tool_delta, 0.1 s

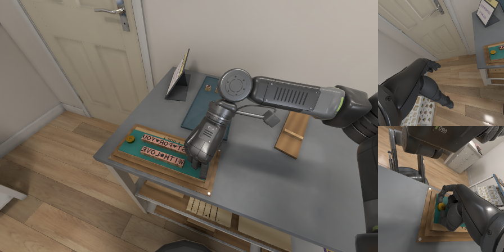R 60 379 192, 0 100 0, -57 0 -82, 5, tips 7 33 107, 27 60 109, 7 45 70, -10 42 62, -22 41 56. L -381 130 115, 0 100 0, 20 0 -98, 96, tips 15 12 123, 21 -106 124, 4 -106 125, -13 -107 122, -28 -104 102. Base. Head -12 35. Camera 406, 4 75 66, 100 -5 0

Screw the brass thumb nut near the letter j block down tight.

R500500501500500500495t508503497i495496497m500500500r500500500l501500499 L500500500 B500500500 E501499
